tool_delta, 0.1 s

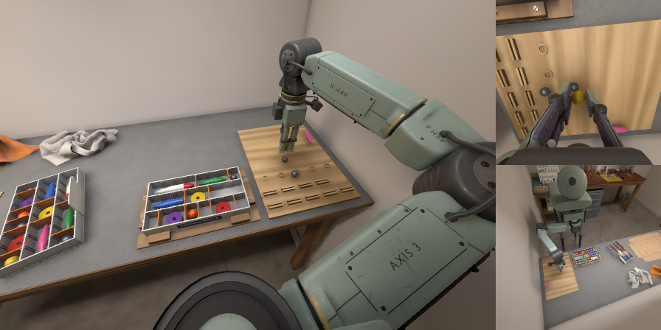R 116 377 458, 1 100 1, -15 -1 99, 24. Base. Head -14 46. Camera 1261, 0 72 69, 100 0 0

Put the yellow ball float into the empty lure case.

R546456499501501489495 B500500500 E500500
